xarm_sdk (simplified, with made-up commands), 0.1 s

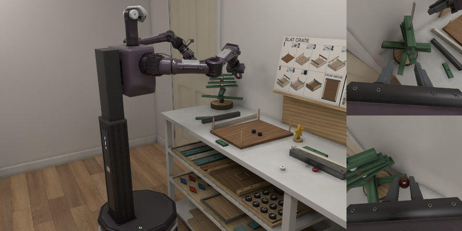R 744 -151 247, 62 34 -71, 48 -88 1, 21. L 631 144 313, 47 -53 -71, -75 -66 0, 44. Base. Camera -772 -1692 668, 51 80 -30, 83 -55 -4
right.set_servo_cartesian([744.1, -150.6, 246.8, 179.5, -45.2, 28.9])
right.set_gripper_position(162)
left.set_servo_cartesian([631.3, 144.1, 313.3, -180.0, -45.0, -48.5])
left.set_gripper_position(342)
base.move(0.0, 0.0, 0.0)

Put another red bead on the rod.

right.set_servo_cartesian([737.2, -123.3, 293.3, 179.7, -45.1, 32.8])
right.set_gripper_position(0)
left.set_servo_cartesian([631.3, 144.6, 313.8, -180.1, -44.9, -48.7])
base.move(0.0, -0.1, 0.0)
